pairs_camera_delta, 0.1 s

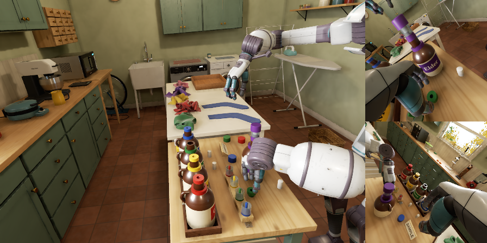R 274 -136 1062, 8 90 42, -83 29 -47, 41, tips 22 27 153, 34 89 155, 9 88 154. L 288 253 879, 8 90 42, 6 42 -91, 53, tips 21 -22 153, 34 -95 154, 9 -95 155. Camera 664, -8 -90 -42

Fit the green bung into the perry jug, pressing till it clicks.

R: position x=+0 y=+0 z=+0 thumb thumb_x=+0 thumb_y=+0 thumb_z=+0 index index_x=+0 index_y=+0 index_z=+0 | L: position x=+1 y=+13 z=+5 grip=-9 thumb thumb_x=+0 thumb_y=-6 thumb_z=+0 index index_x=+0 index_y=+4 index_z=+0 middle middle_x=+0 middle_y=+4 middle_z=+0
